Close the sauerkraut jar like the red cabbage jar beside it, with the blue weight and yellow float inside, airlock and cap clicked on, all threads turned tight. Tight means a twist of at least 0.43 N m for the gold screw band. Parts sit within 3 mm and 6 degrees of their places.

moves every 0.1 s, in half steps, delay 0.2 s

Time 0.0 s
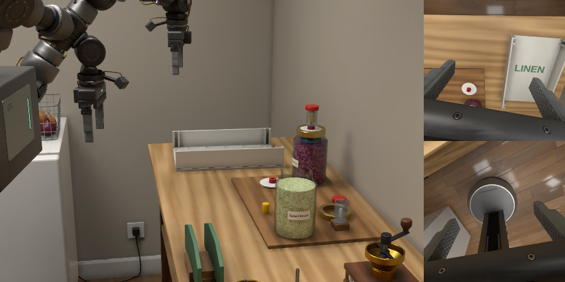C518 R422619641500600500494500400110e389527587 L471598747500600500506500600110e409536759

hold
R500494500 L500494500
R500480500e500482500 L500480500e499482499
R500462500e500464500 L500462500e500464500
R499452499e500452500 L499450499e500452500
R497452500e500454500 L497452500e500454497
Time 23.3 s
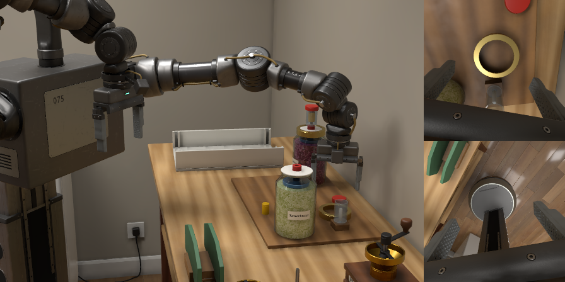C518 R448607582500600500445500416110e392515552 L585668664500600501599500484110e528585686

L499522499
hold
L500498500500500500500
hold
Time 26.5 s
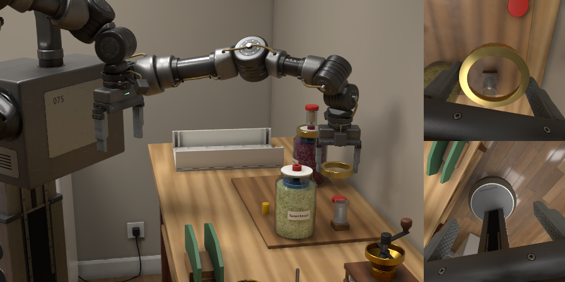C518 R448607582500600500445500416110e392515552 L585651664500600500600500492091e527577686

L472384500500484500500e470422496
L462398499500468500500e475432506
L446432497501454501500e478438540
L432468495501442501500e485450572
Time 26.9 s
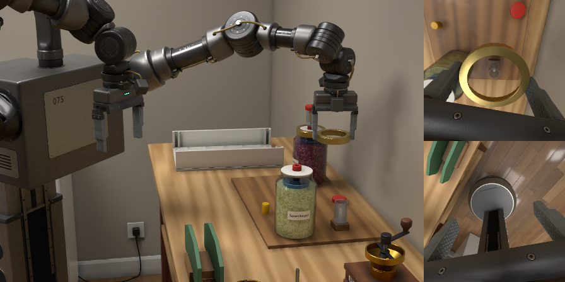C518 R447607582500600500445500416110e392515552 L581627664500600500600500500091e522560686

L421506483499430501500e496476586
L415526466499418501500e503500571
L425540440499408501500e504506524
L440542415500404500500e498498473
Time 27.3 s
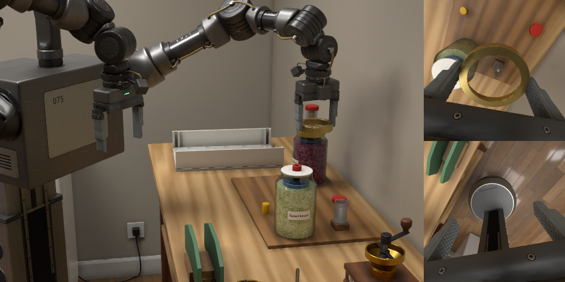C518 R447606582500600500445500416110e392515552 L567622661500600500591499542091e518550698

L454544401500414500500e498500442
L466546404499428501500e502516435
L480544432499452501500
L491542466499472501500
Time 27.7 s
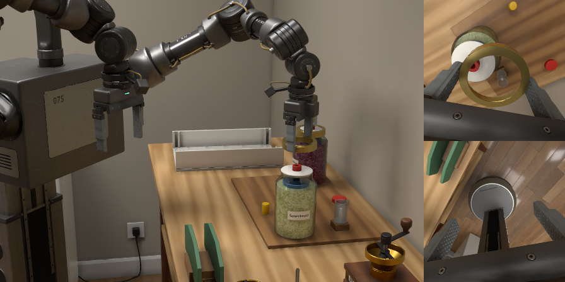C518 R447607582500600500445500416110e392515552 L555630645500600501550499587091e518551696

L499528490
hold
L500500500499500499500
L499498499
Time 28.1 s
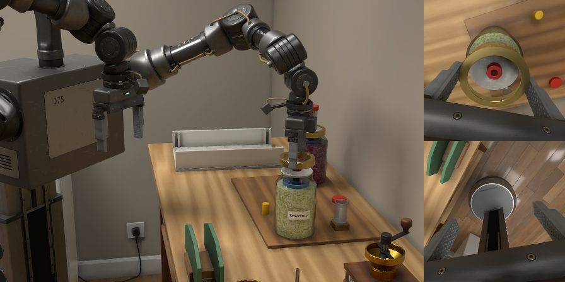C518 R448606583500600500445500416110e392515552 L554637638500600500533500594091e520556689

hold
L500504500
L501514501
L500522500
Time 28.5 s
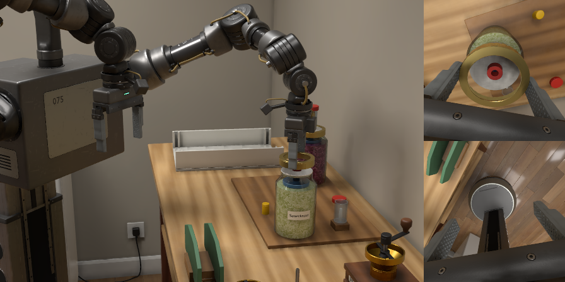C518 R447607582500600500445500416110e392515552 L553637638500600500533500594091e520556689

L500522500
L500518500
L499516501
L497514500
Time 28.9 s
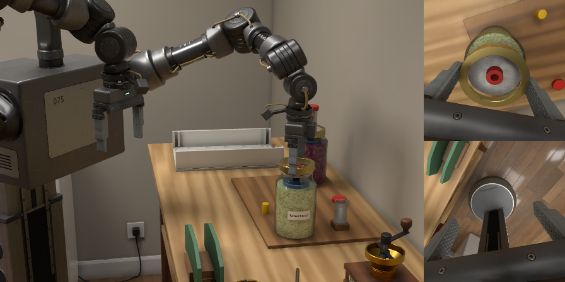C518 R448607582500600500445500416110e392515552 L554641638500600500533500594091e521558689

L500514500
L500512500
hold
hold
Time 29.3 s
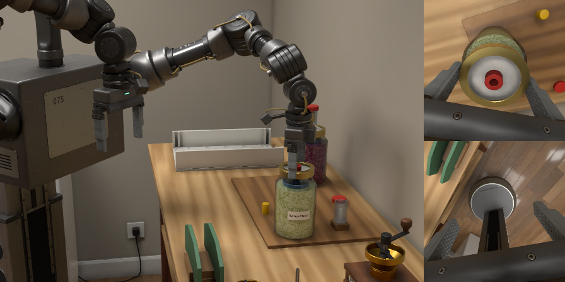C518 R448606582500600500445500416110e392515552 L553644638500600500533500594091e522560690

hold
L500504500500534500500
L499506499500570500500e494486494
L499506499500602500500
L499506499500618500500e497494494
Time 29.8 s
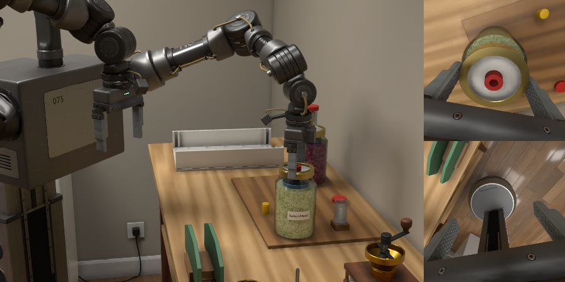C518 R447607582500600500445500416110e392515552 L553644638500600500540500592091e522560690

L499506499500626500500e501506501
L499506499500628500500
L499506499500626500500e503506500
L497506500500628500500
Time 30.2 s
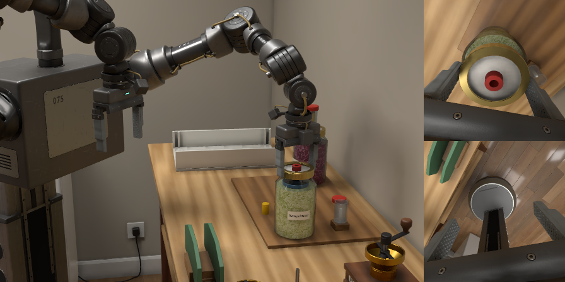C518 R447607582500600500445500416110e392515552 L553644638500600500593500538091e521558689

L500506500500628500500e503504503
L499506499500628500500e501504501
L499506499499626499500
L499506499499626499500e501504504
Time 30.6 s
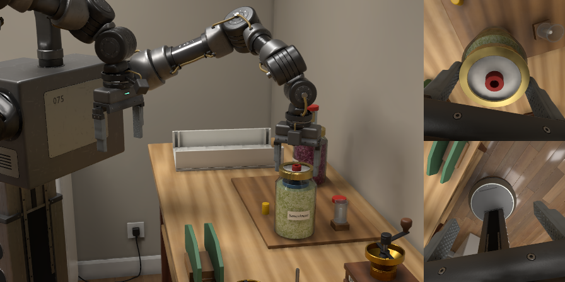C518 R448606582500600500445500416110e392515552 L553645638500600500588500452091e521558689

L499506499499626499500
L500506500500628500500e503506506
L499506499500630500500e504508504
L499506499499630501500
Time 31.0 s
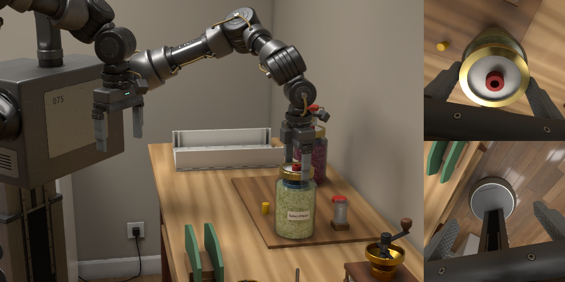C518 R447607582500600500445500416110e392515552 L554645638500600500520500402091e521558688

L499506499499630501500e501504504
L499506499500628500500
L500506500500628500500e504506504
L500506500499628501500
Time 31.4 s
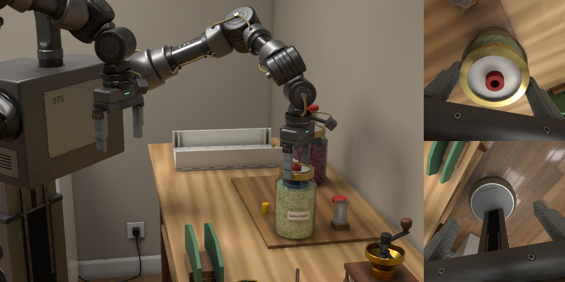C518 R447606583500600500445500416110e392515552 L554645638500600500437501423091e521558688

L500506500500628500500e503506503
L499506499500626500500e501506501
L500506500501602501500e503508500
L500506500500578500514
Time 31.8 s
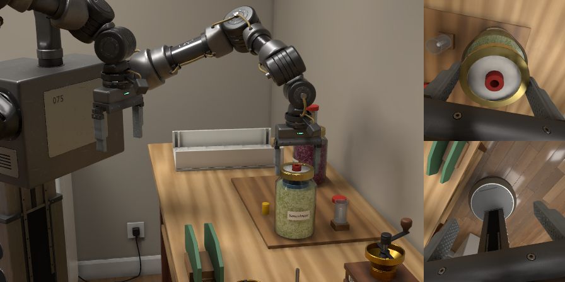C518 R447607582500600500445500416110e392515552 L553645638501600500400501501091e521558689

L500502500500544500500
L500498500501508501500
L500496500500454500500
L499496501500406500500
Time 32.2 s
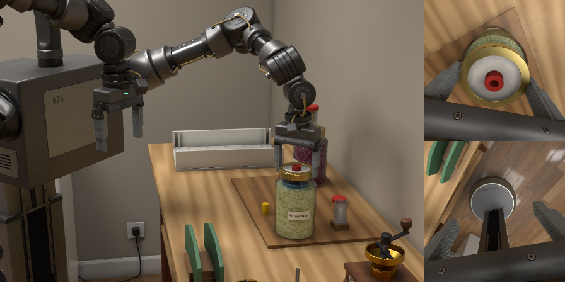C518 R447606582500600500445500416110e392515552 L553645638500600500415500553096e521558689

L499498501500378500500
L500498500500372500500e506512503
L500500500500372500500
L499500499500374500500e500500500
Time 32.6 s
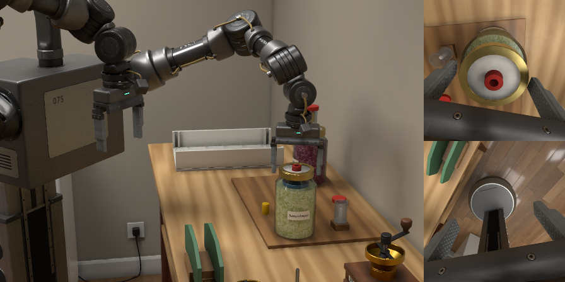C518 R447606582500600500445500416110e392515552 L553645638500600500400500504105e522561690

L500500500500372500500e500500500
L500498500500372500500e497494497
L500500500500374500500
L500500500500374500500e500500500
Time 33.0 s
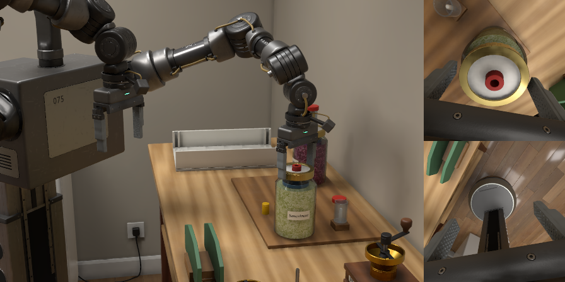C518 R448607582500600500445500416110e392515552 L553645638500600500435500424105e523561690

L500500500500374500500e500498500
L500500500500372500500e499496499
L497500500500372500500e499498499
L499500501500372500500e499498499
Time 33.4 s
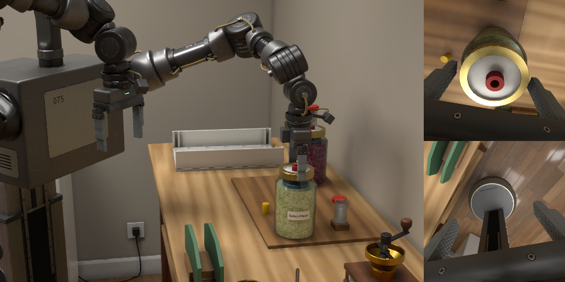C518 R448606582500600500445500416110e392515552 L554645638500600500518500402105e523561690

L500498500500374500500e500500500
L500500500500372500500e501502499
L500500500500372500500e499498499
L500500500500374500500e500502500
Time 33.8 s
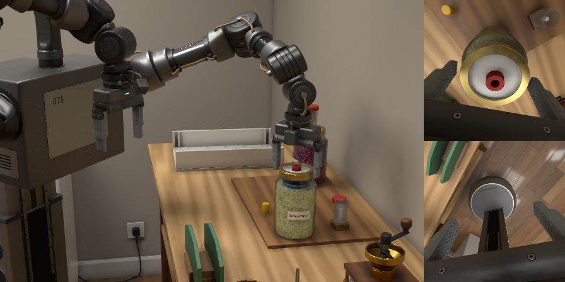C518 R447606582500600500445500416110e392515552 L553645638500600500588500452105e523561690

L500500500500374500500e500500500
L499500501499372501500e501500501
L499500501500374500500e500498500
L500500500500380500500
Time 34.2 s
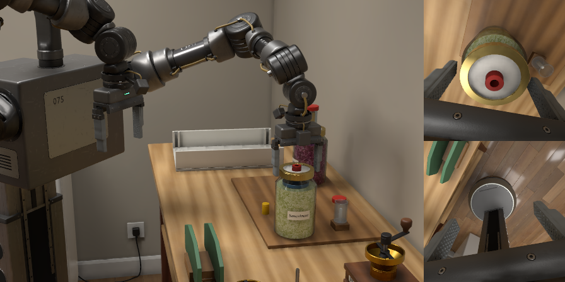C518 R448606582500600500445500416110e392515552 L553645638500600500592500539105e523561690

L499500499500422500500
L500500500e500500500
hold
hold
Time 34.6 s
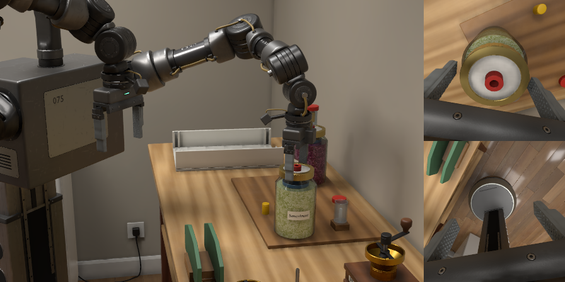C518 R447607582500600500445500416110e392515552 L553645638500600500539500592105e523563690

hold
L500500500500500500476
hold
hold
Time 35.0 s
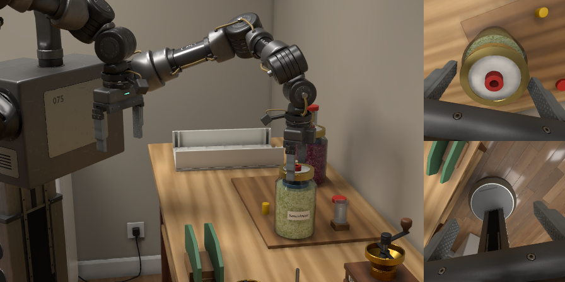C518 R447607582500600500445500416110e392515552 L553645638500600500537500593105e523562690

hold
hold
hold
L500500500500518500500
L500502500500550500500
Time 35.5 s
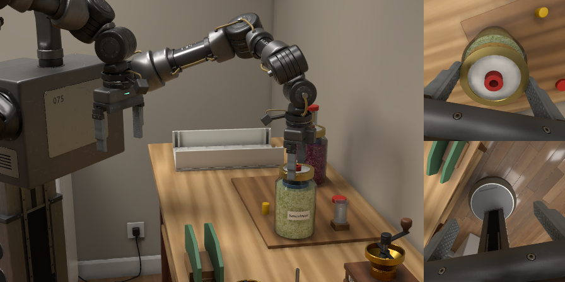C518 R448607582500600500445500416110e392515552 L553645638500600500537500593091e523562690

L500504500500584500500
L500504500500606500500e492482497
L500504500500618500500
L500504500500622500500e494490497
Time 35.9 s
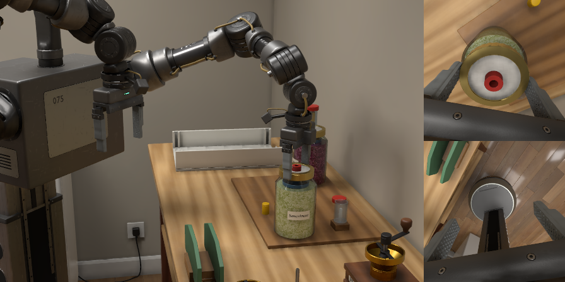C518 R447606582500600500445500416110e392515552 L553645638500600500564500577091e523561690

L499504499500624500500
L499504499500622500500e501502501
L499504499500624500500
L500504500500624500500e503504503
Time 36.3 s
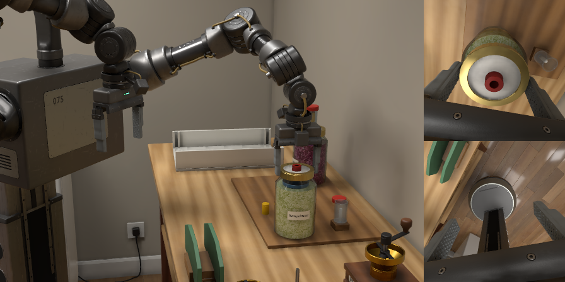C518 R447607582500600500445500416110e392515552 L553645638500600500599500515091e521558689

L499504499500624500500e503508503
L497504500500622500500
L497504500500624500500e500502500
L497504500500624500500
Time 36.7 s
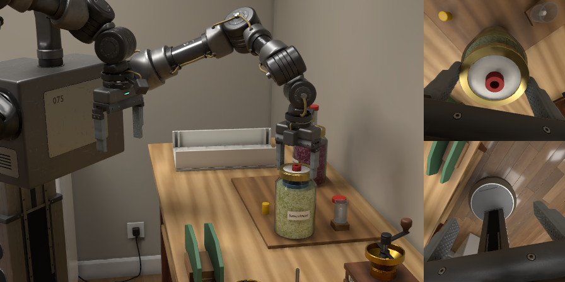C518 R447607582500600500445500416110e392515552 L553645638500600500568500427091e521558689

L499504501500622500500e503506503
L497504500500624500500
L499506501500622500500e504506501
L499508501500624500500e504508501
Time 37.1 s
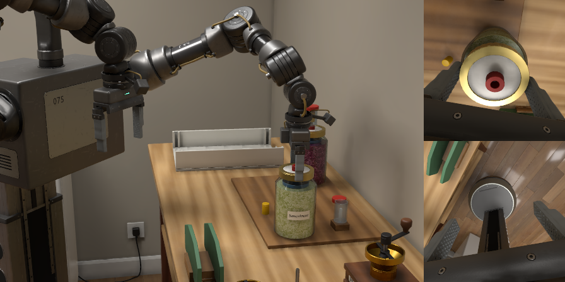C518 R447607582500600500445500416110e392515552 L553645638500600500489500401091e521558689

L499510501500624500500e503506500
L499512501500624500500e503506500
L499514501500610500500e503506500
L499516501500592500500e506512500
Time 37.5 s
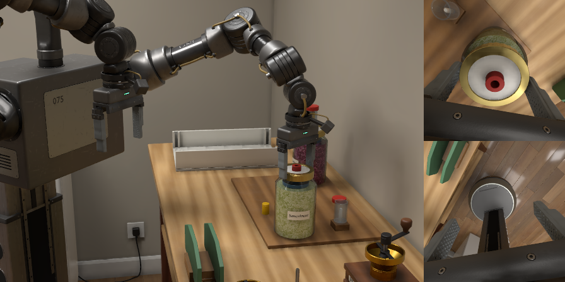C518 R447607582500600500445500416110e392515552 L553645638500600500417500445091e521558689

L499516501500568500500e507514501
L499518501501546501500e506512500
L499518501501536501500e503508497
L499518501501532501500
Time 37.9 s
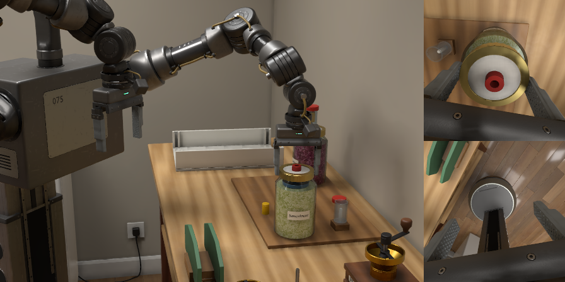C518 R447606582500600500445500416110e392515552 L553645638500600499400500506091e521559689

L499518501501532501500
L499518501501532501500e507514501
L499516501500526500500e508516503
Le507514501
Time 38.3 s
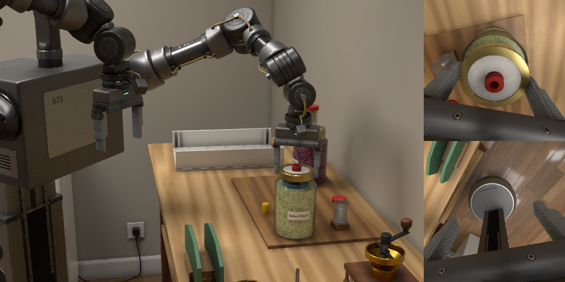C518 R447607582500600500445500416110e392515552 L553646638500600500404500529091e521558689

hold
hold
hold
L500508500
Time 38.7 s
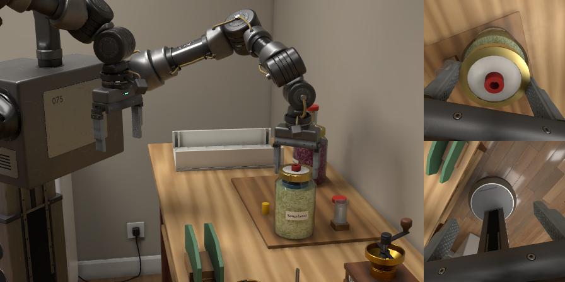C518 R447606582500600500445500416110e392515552 L553646638500600500408500539090e522560689

L500502500500500500515
L499500499
hold
hold
L499494501
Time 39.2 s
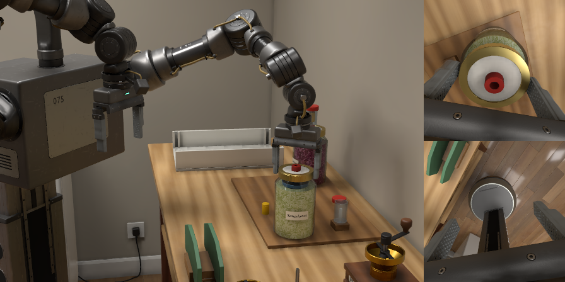C518 R448607582500600500445500416110e392515552 L553646638500600500408500539104e522559689

L500476500
L501452501500496500460
L511426503500476500460
L525410506497450500460
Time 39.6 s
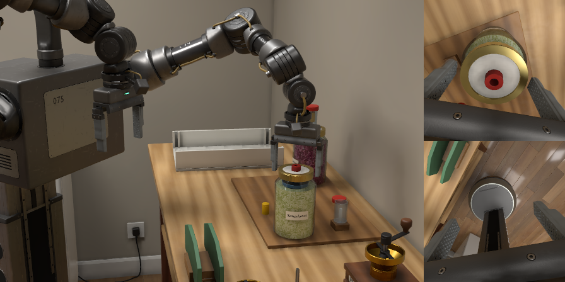C518 R448606582500600500445500416110e392515552 L553643638500600500408500539105e521558689

L554422511496424501468e483476483
L576450517493406501500e493494468
L586486518494400500500
L576516517494404497500
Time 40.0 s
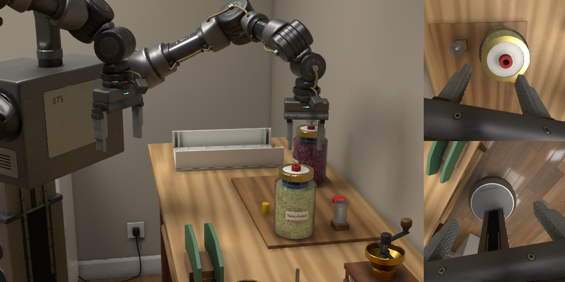C518 R447606582500600500445500416110e392515552 L560627639500600497400500500058e518552688

L562546514496402496500e521546493
L551566511494396494500e525554506
L540582508496394493500e527562510
L533590507496394493500
